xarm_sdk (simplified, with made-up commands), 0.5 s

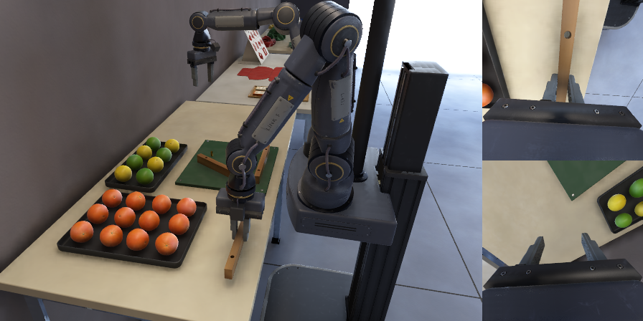R 561 -281 231, 0 0 -100, 50 86 0, 68. L 265 361 35, 0 0 -100, -100 -1 0, 17. Base. Camera 116 1043 628, 19 -86 -48, -98 -22 1
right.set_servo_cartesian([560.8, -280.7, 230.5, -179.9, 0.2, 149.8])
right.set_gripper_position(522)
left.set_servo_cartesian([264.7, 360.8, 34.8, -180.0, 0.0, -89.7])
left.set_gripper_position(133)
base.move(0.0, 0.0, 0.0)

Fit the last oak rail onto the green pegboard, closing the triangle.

right.set_servo_cartesian([561.0, -280.9, 230.3, -179.9, 0.2, 149.8])
left.set_servo_cartesian([293.9, 255.7, 71.5, -179.8, -0.2, -98.4])
left.set_gripper_position(0)
base.move(-0.1, -0.1, 0.0)
